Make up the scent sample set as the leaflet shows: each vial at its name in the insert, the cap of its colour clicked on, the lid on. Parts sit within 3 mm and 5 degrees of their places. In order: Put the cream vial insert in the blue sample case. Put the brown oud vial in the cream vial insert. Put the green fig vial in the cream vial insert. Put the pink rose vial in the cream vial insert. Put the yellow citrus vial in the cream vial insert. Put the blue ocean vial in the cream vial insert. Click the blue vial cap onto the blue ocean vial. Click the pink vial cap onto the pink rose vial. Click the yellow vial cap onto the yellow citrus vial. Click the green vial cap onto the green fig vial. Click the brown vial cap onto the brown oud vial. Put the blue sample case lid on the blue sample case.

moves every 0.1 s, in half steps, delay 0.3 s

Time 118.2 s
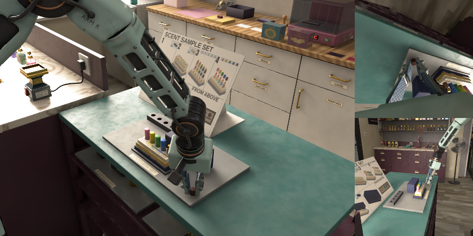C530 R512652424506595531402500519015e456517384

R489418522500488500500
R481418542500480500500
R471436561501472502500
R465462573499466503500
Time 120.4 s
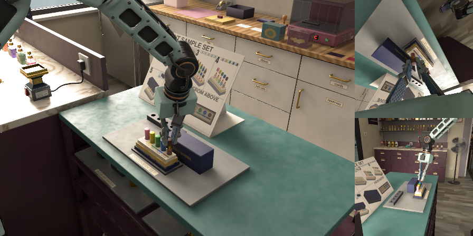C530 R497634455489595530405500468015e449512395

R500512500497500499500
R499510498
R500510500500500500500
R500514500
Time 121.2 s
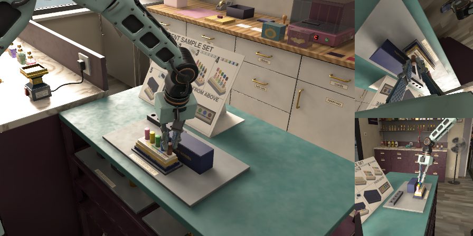C530 R497638455489595530405500468015e450514396

hold
R500502500
hold
hold
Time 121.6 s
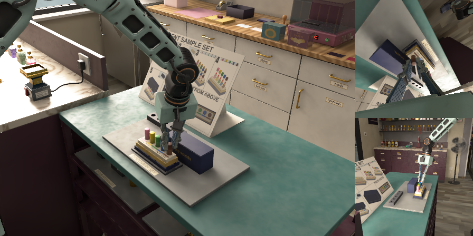C530 R497638455489595529405499468015e450513396

R500502500500500500513
hold
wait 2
R500488500
R500470500
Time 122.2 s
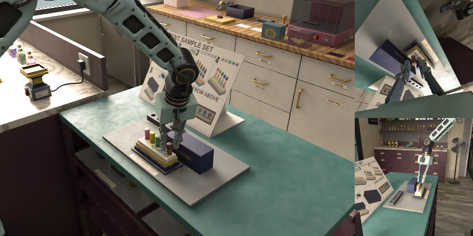C530 R497638455489595529405499468028e450514396

R511460505500492500500
R527466515500478500500
R539478522501470502500
R541492525501468502500e535540520
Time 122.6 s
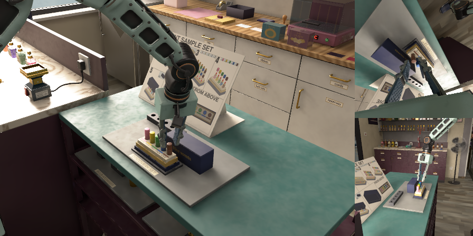C530 R497632456489595529406500466028e448512396

R540500523503468501500e537548523
R539510525502468499500
R534518518502474499500
R522522511502482499500
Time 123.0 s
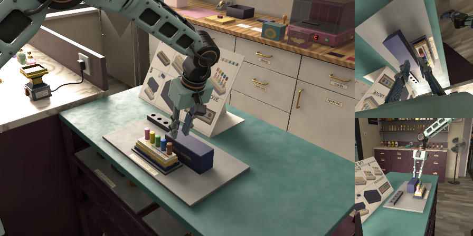C530 R506630461481595526417499445028e456520399

R511520505
R502510503500498500500
hold
hold
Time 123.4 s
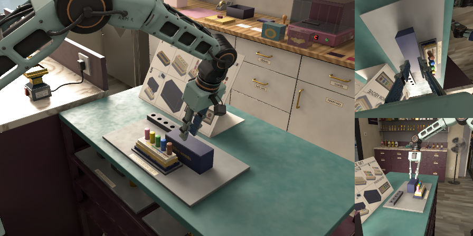C530 R511634463478594524425499434028e461529402

hold
R500500500502500499539
hold
hold
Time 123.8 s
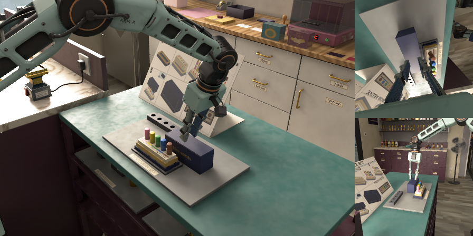C530 R511634463478595524425499433028e461529403

hold
hold
hold
hold
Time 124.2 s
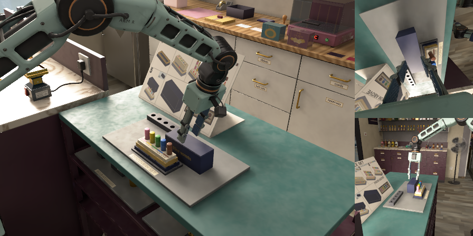C530 R511634463478594524425500433061e461529402

hold
R500506500
R500516500
R500526500498500501500
R500530500
R500528500
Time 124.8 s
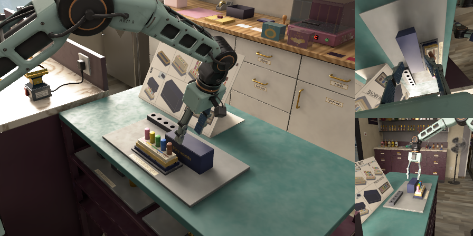C530 R511635463478594525425500433067e462530402

R500524500
R500518500
hold
hold
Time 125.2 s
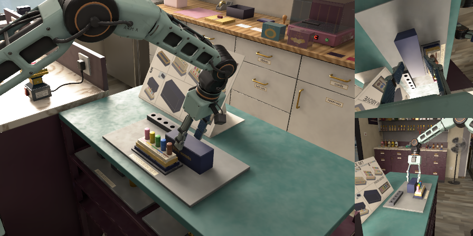C530 R511641464477594524425499433067e463533403

hold
hold
R500500500500500500485
hold
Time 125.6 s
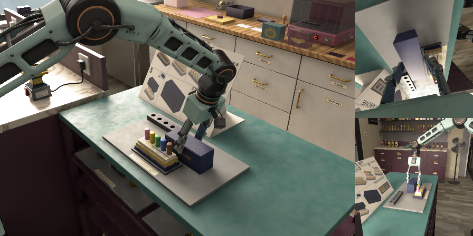C530 R511643464478594524425499433067e464533403

hold
hold
R500496500
R500478500
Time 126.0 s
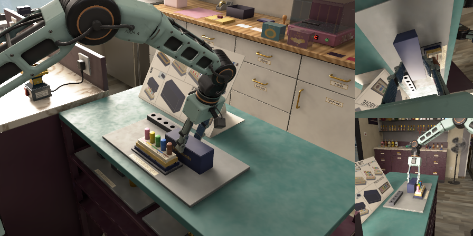C530 R511642464478594524425499433054e464533403

R497454499
R493424500
R481406501
R455414502
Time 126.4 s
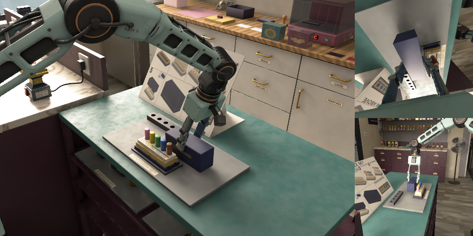C530 R511638463478595524425499433054e462531403

R430434504500500500500
R414468505
R412502507
R432534503
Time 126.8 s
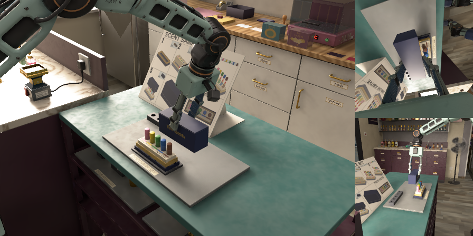C530 R502620464478595524425500434054e453517400

R456548503
R478548503
R491538501
R499520498
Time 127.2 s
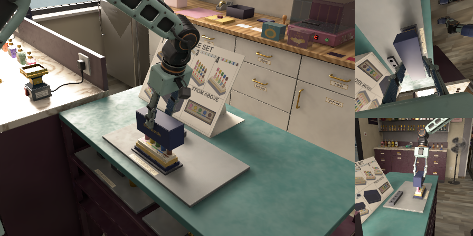C530 R487625465479595524425500434054e447511399

R502506499500502500500
hold
hold
R500500500
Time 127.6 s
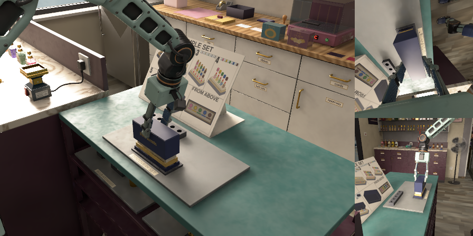C530 R486630465478595524425500434054e449513400

R497504499501500497500
R494508499502500496500
R494508499503500493500
R496510498503500493500
R494510499503500493500
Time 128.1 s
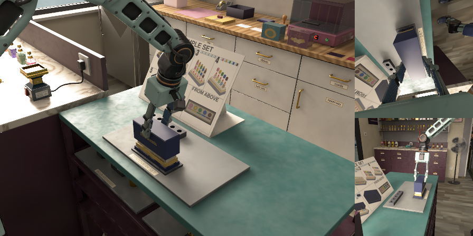C530 R486631465480595525425501434054e448512399

R494510499503500493500
R497508499502500496500
R500506500
R504504499
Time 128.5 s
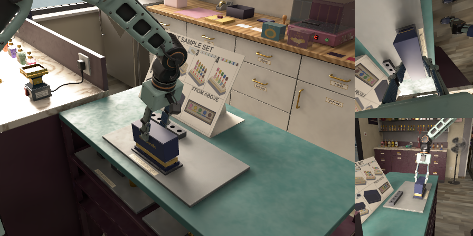C530 R485633464484595527425506434054e447511399

R506502498
R507502500498500501500
R506504501498500504500
R504508502497500507500
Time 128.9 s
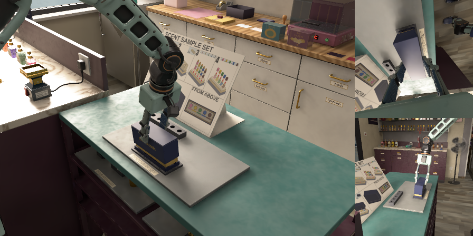C530 R485634464485595527425507434054e447511398

R504510502497500507500
R501510502497500507500
R499510503497500507500
R501510502
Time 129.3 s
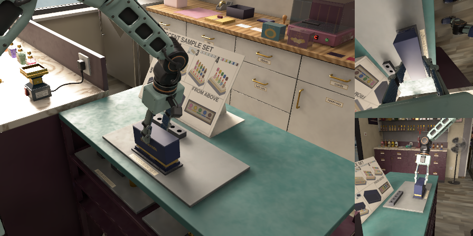C530 R486636465481595526425503434054e450514400

R500510500
hold
hold
R500502500500500500517
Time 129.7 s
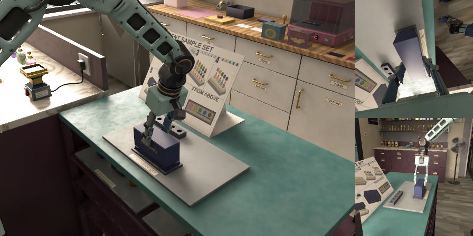C530 R486638465478594524425499434054e452517401

hold
hold
hold
hold
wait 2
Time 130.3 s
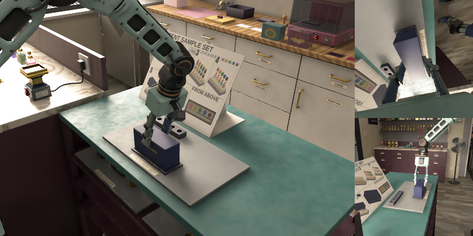C530 R486638465478594524425499434056e452517401

hold
R500498500
R500484500
R500464500
R500440500
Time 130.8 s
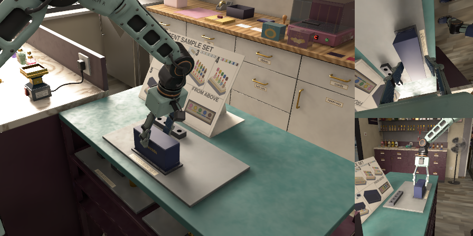C530 R486638465478595524425500434071e452517401

R496422498
R480426485
R464438472
R462462470
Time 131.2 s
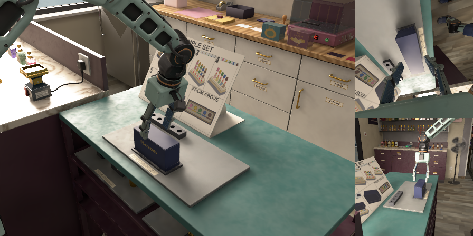C530 R486626465479595524425500434071e447511399

R471480476
R484494487
hold
hold
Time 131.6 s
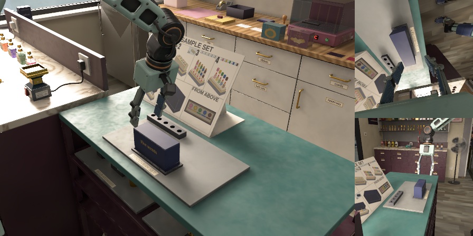C530 R479617459479595525425500434071e438503394

hold
hold
hold
hold
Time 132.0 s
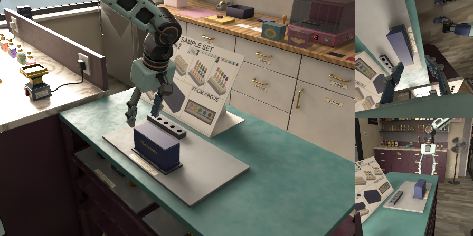C530 R479617458478595524425500434071e437503394

hold
hold
hold
hold
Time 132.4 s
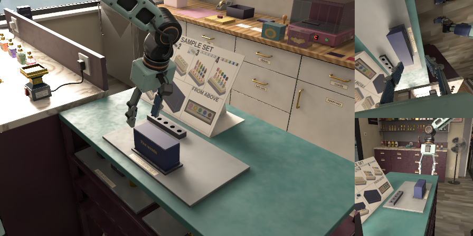C530 R479617458478595524425500434071e438503394

hold
hold
hold
hold
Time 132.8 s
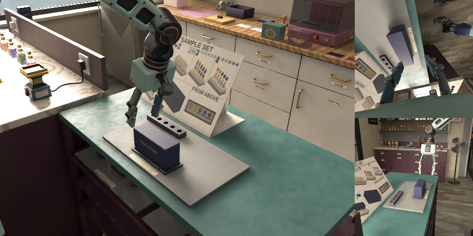C530 R479617458478595524425500434071e438503394

done
